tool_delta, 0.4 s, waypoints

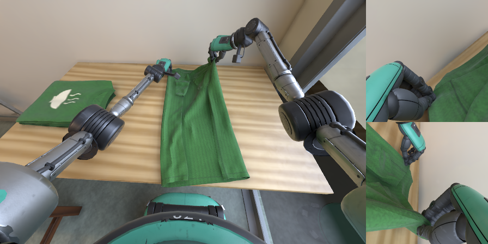R 153 326 607, 3 89 46, -90 -17 40, 0, tips 15 36 125, 21 52 126, 3 51 127, -12 47 122, -27 49 109. L -87 434 671, 7 85 52, -18 53 -83, 0, tips 15 -51 121, 22 -53 126, 4 -46 125, -12 -47 122, -28 -49 109. Base. Head 3 46. Camera 1249, -1 82 57, 100 1 0

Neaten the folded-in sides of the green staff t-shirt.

R483501472494499506500t506546473i497473486m502484491r500500500l500500500 L500501502500500500500t506470480i497524488m502511493r500500500l500500500 B500500500
